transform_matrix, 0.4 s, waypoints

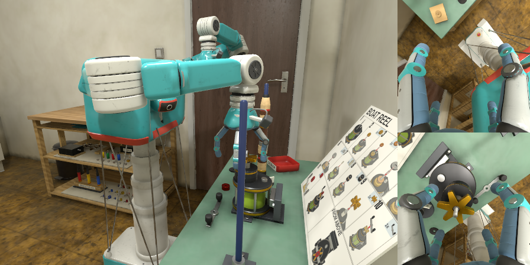R 469 -273 150, -1 -1 -100, -100 -3 1, 100, tips 0 -58 123, 61 0 123, 0 56 123, -59 0 123. L 275 84 307, 0 0 -100, 0 -100 0, 126, tips 0 73 123, 73 0 123, 0 -73 123, -73 0 123. Base. Camera 560 -841 372, -33 91 -27, 94 33 -2
right matrix: 0.026 -1.000 -0.007 0.469 -1.000 -0.026 -0.010 -0.273 0.010 0.008 -1.000 0.150; gripper: 0.100; thumb: 0.000 -0.058 0.123; index: 0.061 0.000 0.123; middle: 0.000 0.056 0.123; ring: -0.059 0.000 0.123
left matrix: 1.000 0.000 -0.002 0.275 0.000 -1.000 0.000 0.084 -0.002 0.000 -1.000 0.307; gripper: 0.126; thumb: 0.000 0.073 0.123; index: 0.073 0.000 0.123; middle: 0.000 -0.073 0.123; ring: -0.073 0.000 0.123
base: 0.000 0.000 0.000

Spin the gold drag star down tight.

right matrix: 0.026 -1.000 -0.008 0.457 -1.000 -0.026 -0.010 -0.274 0.010 0.008 -1.000 0.151; thumb: 0.000 -0.057 0.123; index: 0.057 0.000 0.123; middle: 0.000 0.057 0.123; ring: -0.057 0.000 0.124
left matrix: 1.000 0.000 -0.001 0.275 0.000 -1.000 0.000 0.084 -0.001 0.000 -1.000 0.307
